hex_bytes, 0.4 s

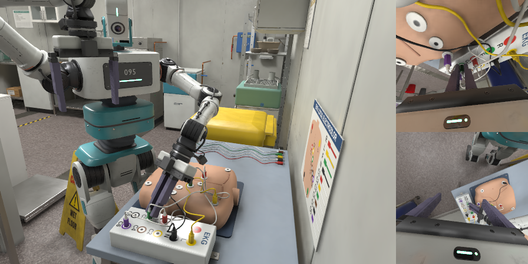R -282 164 663, 0 100 0, 74 0 68, 128. L -114 464 609, -42 82 -39, 68 0 -73, 14. Base. Camera 538, 1 34 94, 100 -3 0

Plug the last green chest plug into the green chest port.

8008008008008008000007A17FC7C8800800800C6D800800800
